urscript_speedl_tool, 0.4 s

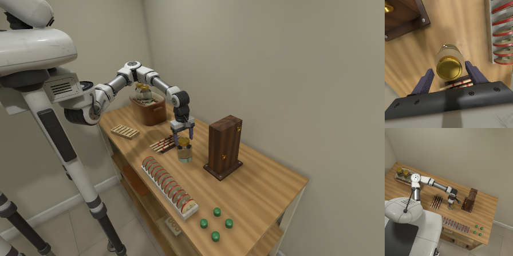R -65 531 744, 0 100 0, -83 0 -55, 76. Base. Camera 1456, -2 53 85, 100 4 0

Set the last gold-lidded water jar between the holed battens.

speedl(in_tool([-0.001, 0.000, 0.003, 0.00, 0.00, 0.00]), a=5)
rq_move(176)
set_base([0.000, 0.000, 0.000])
